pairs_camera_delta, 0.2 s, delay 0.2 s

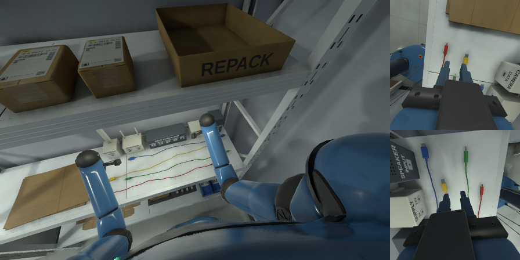R 101 77 857, 19 53 82, 40 73 -56, 27. L -461 258 717, -20 64 74, -33 -76 57, 27. Base. Camera 828, 0 -61 -79

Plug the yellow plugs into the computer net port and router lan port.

R: position x=-6 y=-15 z=+32 rotation rx=+0.0 ry=+0.4 rz=+0.5 | L: position x=-6 y=-17 z=+33 rotation rx=-0.5 ry=+0.1 rz=-0.7 | base forward=+0 left=+0 turn_left=+0.0
